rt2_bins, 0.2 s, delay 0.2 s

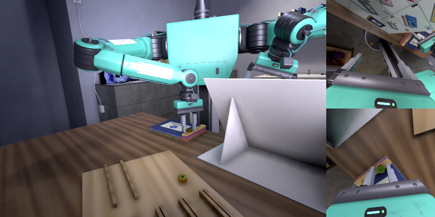R 319 -43 51, 1 0 -100, 52 -85 0, 34. L 343 218 206, -40 -23 -89, -20 -92 33, 110. Base. Camera 1034 52 312, -94 -27 -23, -26 96 -7

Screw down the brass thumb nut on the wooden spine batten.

0 128 128 128 128 128 128 255 128 128 128 128 128 128 0 128 128 128
